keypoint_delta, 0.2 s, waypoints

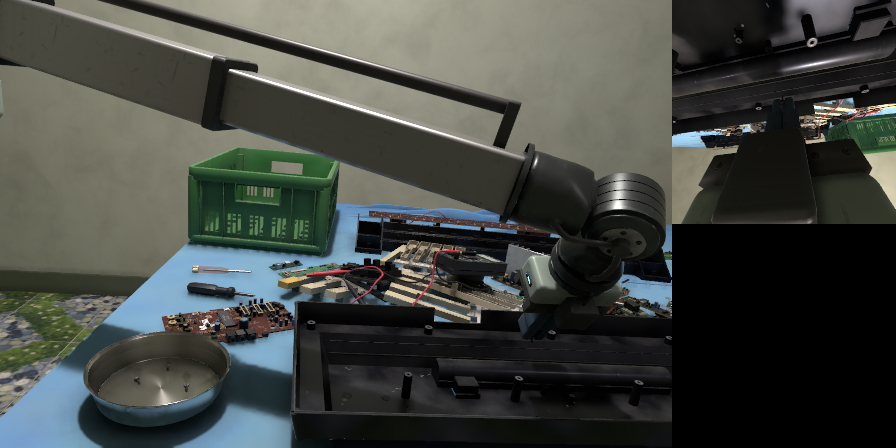R 278 271 577, -2 82 58, -100 1 -5, 5. Camera 342, 2 26 97, 100 -8 0

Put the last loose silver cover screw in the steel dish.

R450472499537504481547508487
